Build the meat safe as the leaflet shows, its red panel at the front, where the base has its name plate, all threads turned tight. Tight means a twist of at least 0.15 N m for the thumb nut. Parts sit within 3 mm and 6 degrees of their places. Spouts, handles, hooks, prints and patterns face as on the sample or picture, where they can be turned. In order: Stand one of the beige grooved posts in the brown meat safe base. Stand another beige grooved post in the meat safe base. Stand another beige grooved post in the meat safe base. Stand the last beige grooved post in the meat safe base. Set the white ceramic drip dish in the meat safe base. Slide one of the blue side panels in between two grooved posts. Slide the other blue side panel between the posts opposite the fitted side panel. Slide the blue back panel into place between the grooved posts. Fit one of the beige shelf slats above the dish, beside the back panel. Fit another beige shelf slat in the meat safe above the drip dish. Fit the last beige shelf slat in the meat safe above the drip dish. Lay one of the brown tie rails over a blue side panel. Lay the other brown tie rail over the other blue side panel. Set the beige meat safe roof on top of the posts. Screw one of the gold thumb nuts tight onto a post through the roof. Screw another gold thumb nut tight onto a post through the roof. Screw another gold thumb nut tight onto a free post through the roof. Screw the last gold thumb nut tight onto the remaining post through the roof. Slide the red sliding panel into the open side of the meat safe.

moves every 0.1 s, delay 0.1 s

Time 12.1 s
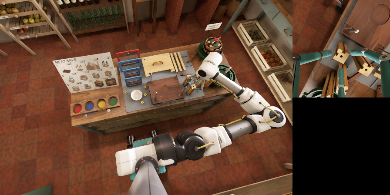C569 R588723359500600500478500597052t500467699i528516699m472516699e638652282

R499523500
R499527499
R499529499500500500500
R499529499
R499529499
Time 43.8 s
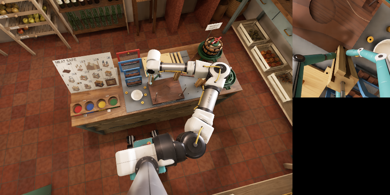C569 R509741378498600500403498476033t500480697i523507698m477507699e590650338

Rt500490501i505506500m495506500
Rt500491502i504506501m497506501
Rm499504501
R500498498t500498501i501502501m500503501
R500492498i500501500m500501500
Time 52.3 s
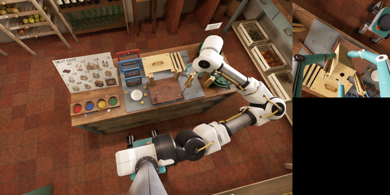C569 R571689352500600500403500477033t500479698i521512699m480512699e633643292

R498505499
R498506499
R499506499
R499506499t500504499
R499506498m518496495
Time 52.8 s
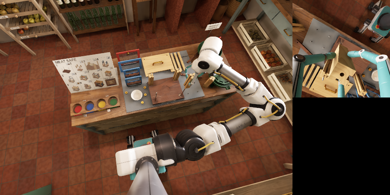C569 R570691352499600499402499478033t500479698i521512699m480512699e634644291

R499506498
R499505498i483496495
R499503499
hold
Ri482496495
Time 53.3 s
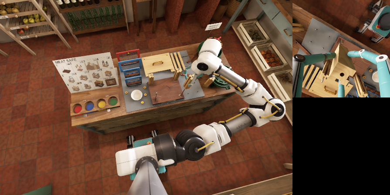C569 R570694352499600499402499478033t500479698i521512699m480512699e634645291

Rm518496495
hold
Rt500503499m518497495
R499501498
R499507498
R499517498
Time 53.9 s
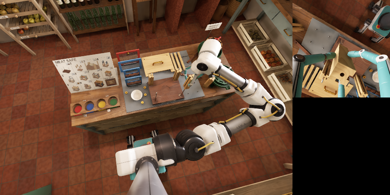C569 R570695352499600499402499478033t500479698i521512699m480512699e634645291

R499531499
R499544499
R499554499
R499559498
R499561498500500500500
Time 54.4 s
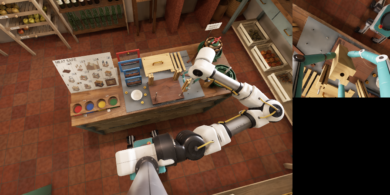C569 R570710352499600499402499478033t500479698i521512699m480512699e635648289

R499558498i482497495
R499551498
R499542498
R499531498
R499521498
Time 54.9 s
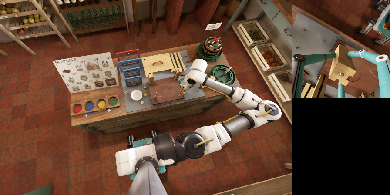C569 R570731352499600499402499478034t500479698i521513699m480512699e635652288

hold
hold
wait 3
R499499499
R500500499
R500500500500501500500
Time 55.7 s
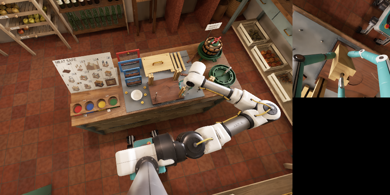C569 R570735352499600499402499478034t500479698i521513699m480512699e635653288

hold
R499499500
R497499499
hold
R498499497
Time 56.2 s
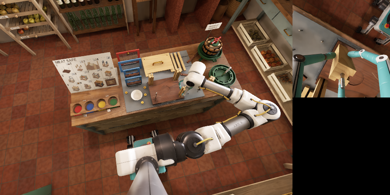C569 R570736352499600499402499479034t500479698i521513699m480512699e635653288

R499499497
R500499498
R500500499
R499501499
R499501499
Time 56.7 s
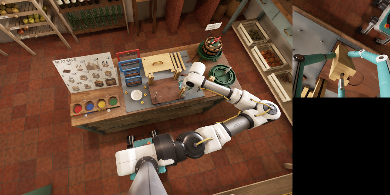C569 R570736352499600499402499479034t500479698i521513699m480512699e635653288

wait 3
R499499499t500502500i486497497m513497497
Rt500501500i495499499m505499499
Rt500499500i501500500m499500500
Rt500499500i501501500m499501500
Rt500498500i501501500m499501500
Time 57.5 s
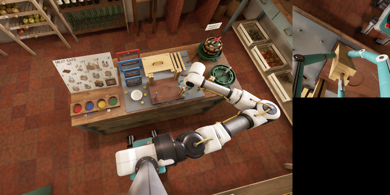C569 R570737352499600499402499479036t500478698i523513699m478513699e635653288

Rt500497500i501502500m499502500
Rt500493500i505503500m495503500
Rt500493501
Rt500495501i503501500
Rt500497501
R499497499m499500500
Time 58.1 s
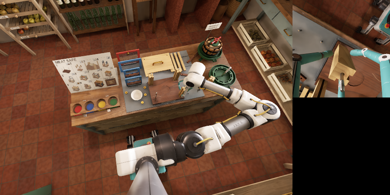C569 R570737352499600499402499479049t500470699i528516699m473516699e635653288

R499493499
R499485499
R499471499
R499457499
R500441499500502500500
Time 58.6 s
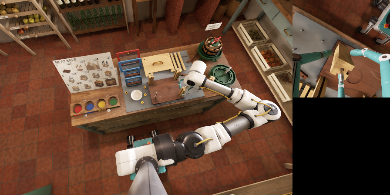C569 R570732352499600499402499479051t500468700i528516699m472516699e635653288

R504433500500506500500
R515438505500518499500
R528452511499533499500
R540474517499547499500
R549492521499556499500
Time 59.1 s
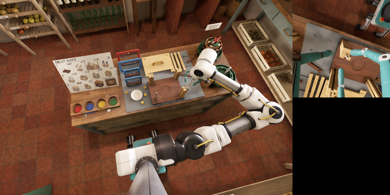C569 R576710355499600499400499501051t500468700i528516699m472516699e636650287

R553506523500561499500
R555513524500564499500
R556516524500565499500
R556518524500565499500
R556518523500565498500
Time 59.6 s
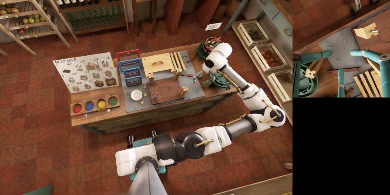C569 R597713365499600499434500575051t500468700i528516699m472516699e637651283

R556518523500565498500
R555517522500564498500
R553517522501561499500
R547515520501554499500e498499509
R540513516501546499500
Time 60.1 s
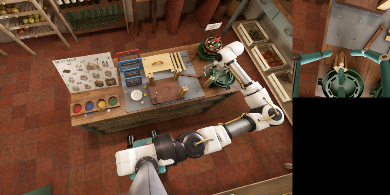C569 R618720375499600499515502599051t500468700i528516699m472516699e637652284

R529511512501534498500
R519510507501523499500
R509507503
R503503500501506499500
hold
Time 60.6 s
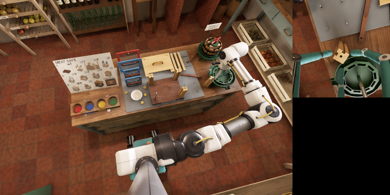C569 R628726379499600499552501586051t500468700i528516699m472516699e635652287

hold
R499498499500500500500
hold
hold
R499504499
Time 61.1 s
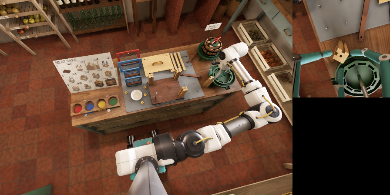C569 R628726379500600500553500585051t500468700i528516699m472516699e635653287

R499510499
R499518499
R499523499
R499527498
R500528498
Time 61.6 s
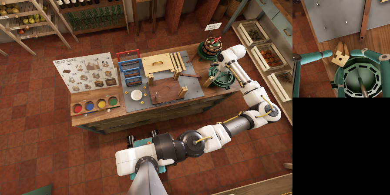C569 R628732379500600499553501585051t500468700i528516699m472516699e635653287

R500529499
R499528499
R499525499
R499520498
R499513498
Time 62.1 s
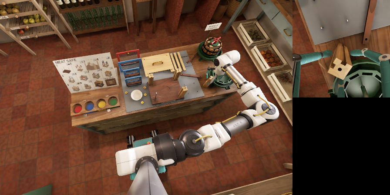C569 R628744380500600499553501585051t500468700i528516699m472516699e635655288

hold
hold
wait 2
Rt500503500i498499500m502499500
Rt500509500i493496500m507496500
Rt500502500i499499500m501499500
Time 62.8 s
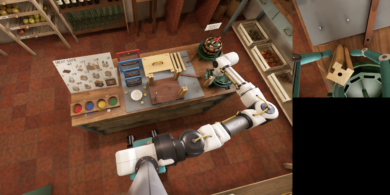C569 R628746379500600500553500585050t500469700i528516699m472516699e635655289

Rt500505498i493496498m507496498
Rt500503500i498499500m502499500
Ri497498501m503498501
Rt500503501i502501501m498502501
Rt500502499i496498499m504498499
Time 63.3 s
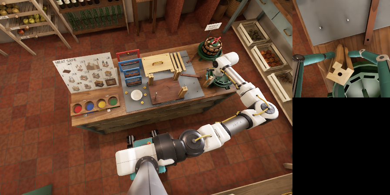C569 R628746379500600500553500585037t500477699i523513699m477512699e635655288

Rt500506497i489494496m511494496
Rt500510496i484491495m516491495
R499497499i486493496
R499491499m514493496
R498483499500499500500i486493496
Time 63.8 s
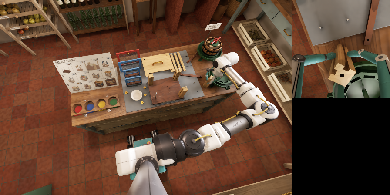C569 R628746379500600500553501585032t500480698i521511699m479511699e635655288

R495469498500496500500
R489456496500491500500
R478450491500479500500
R467450487500468500500
R458453485500460500500
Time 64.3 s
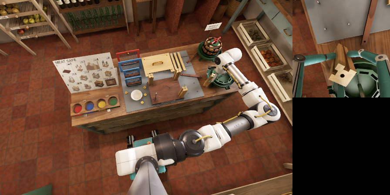C569 R626735379500600500545500589031t500481697i521510699m479511699e635654286

R455456484499456500500
R453457483499454500500
R453457483499454500500
R453457483500453501500
R453457483500454501500
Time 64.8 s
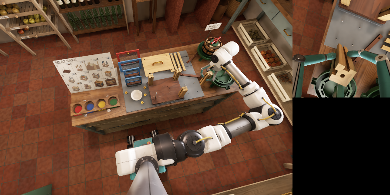C569 R609718373500600499488501599031t500481697i521510699m479511699e636652285

R453458483500454501500
R453458483499454500500
R453458483499454500500
R453458483499453500500
R453461483500454500500
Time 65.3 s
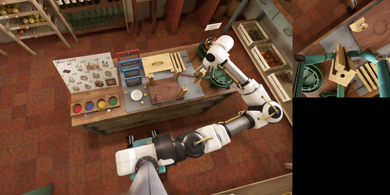C569 R591702367500600500431500573031t500481697i521510699m479511699e635650289

R453466482500454500500
R453474482500454500500
R453482483499454501500
R453489483499453501500
R453494483499453501500
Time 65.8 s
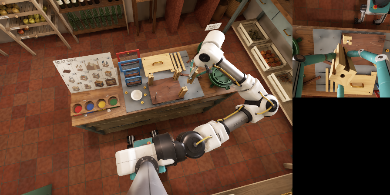C569 R574690361501600500403501524031t500481697i521510699m479511699e631648297

R453497483500454500500
R453498483500454500500
R453498483500454500500
R453498483500454501500
R453499482500454501500
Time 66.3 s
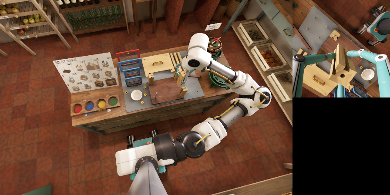C569 R555688354501600500410500456031t500481697i521510699m479511699e625647307

R453499482500454501500
R453499482500454501500
R453498483500454501500
R453498483500454500500
R453498483500454500500
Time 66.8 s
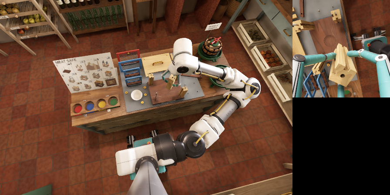C569 R537688347500600500454500411031t500481697i521510699m479511699e617647318

R454499483500455500500
R458500484500458501500
R466502487500467501500
R476504491500477501500
R486503494500487500500
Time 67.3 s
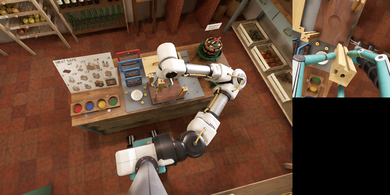C569 R520689341500600500511500401031t500481697i521510699m479511699e605648329

hold
hold
hold
hold
R499500499499500500500
R499503499498500500500e503500497
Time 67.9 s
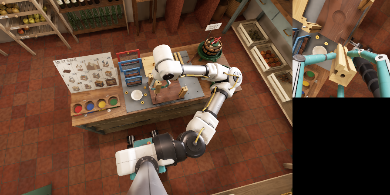C569 R517690340500600500522500403031t500481697i521510699m479511699e602649331

R499505499497499499500e504497497
R499506499e506496496
R499506498498500499500e506496496
R499506498499500500500e507497495
R499506498499500500500e506496495
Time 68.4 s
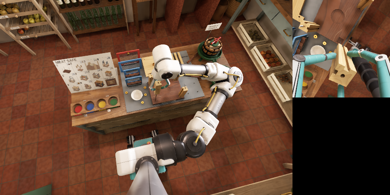C569 R517692340501600497523497403031t500481697i521510699m479511699e602648331

R499506499e507497495
R499507499e506497495
R499506498e507497495
hold
hold
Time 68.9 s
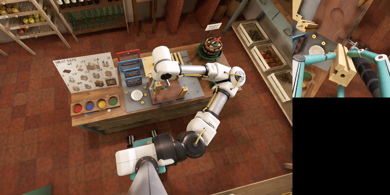C569 R517695340501600496523496403031t500481697i521510699m479511699e603646330

hold
R499499499
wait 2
R499504499
R499512499
R499526499
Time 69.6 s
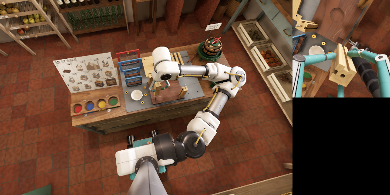C569 R517696340501600496523496403031t500481697i521510699m479511699e604645330

R499539498
R499552498
R499560498t500502500i488498497m515495496
R499563497i488501498
R500563496i488503497e507530492
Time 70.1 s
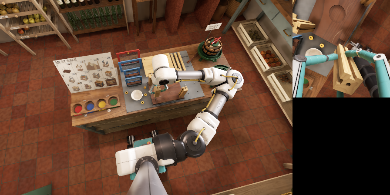C569 R517711340501600496523496403025t500485696i519505698m479508698e605653329

R500557495t500504499i488504498m514497496
R500549495
R499537495
R499527496
R499517496
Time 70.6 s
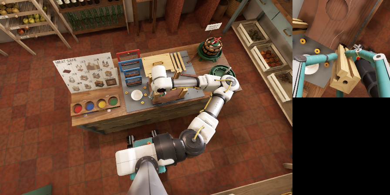C569 R517731340501600496523496403025t500484697i519504698m480507698e606664327

hold
hold
hold
Ri488505497
hold
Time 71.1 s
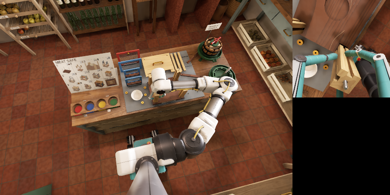C569 R517736340500600496523496403025t500484697i519504698m480507698e606666327

R500501496
R500507497
R500512497500499500500
R500512498i488505498m514497496
R499508498
R498503498
